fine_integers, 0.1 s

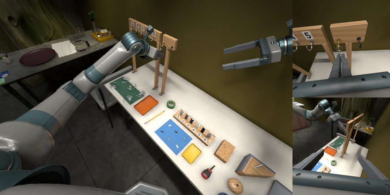R 723 -214 407, 15 85 -50, 99 -16 1, 128. L 802 101 332, 72 -39 -57, -47 -88 0, 5. Camera 133 18 735, 63 16 -76, 24 -97 0
72257,-21411,40672,-17342,-14801,-10092,12800,80186,10116,33158,25244,-6377,13193,466

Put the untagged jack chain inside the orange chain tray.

72227,-21403,40692,-17345,-14814,-10101,12800,78634,11157,34766,25245,-6383,13185,0
